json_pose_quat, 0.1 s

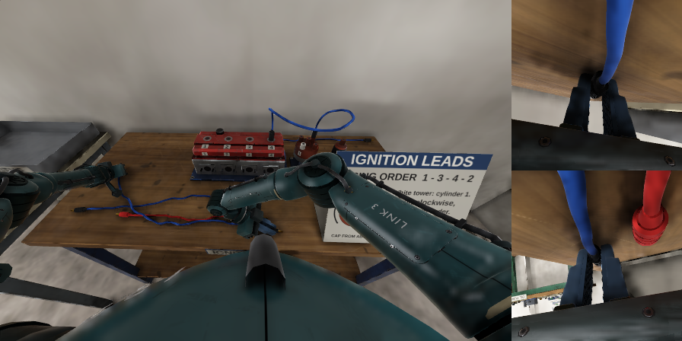R 364 -41 16, -7 -77 -64, 100 -10 1, 11. L 605 633 16, 69 34 -64, -43 90 1, 13. Base. Head 2 47. Camera 109 3 571, 69 3 -73, 4 -100 0
{"right": {"position": [0.364, -0.041, 0.016], "rotation": [0.289, 0.671, 0.607, -0.311], "gripper": 0.011}, "left": {"position": [0.605, 0.633, 0.016], "rotation": [0.413, -0.198, 0.883, 0.100], "gripper": 0.013}, "base": [0.000, 0.000, 0.000], "head": [0.039, 0.812]}

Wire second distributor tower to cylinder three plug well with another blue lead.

{"right": {"position": [0.365, -0.037, 0.030], "rotation": [0.301, 0.690, 0.590, -0.292], "gripper": 0.000}, "left": {"position": [0.600, 0.632, 0.028], "rotation": [0.412, -0.229, 0.879, 0.078], "gripper": 0.000}, "head": [0.040, 0.812]}
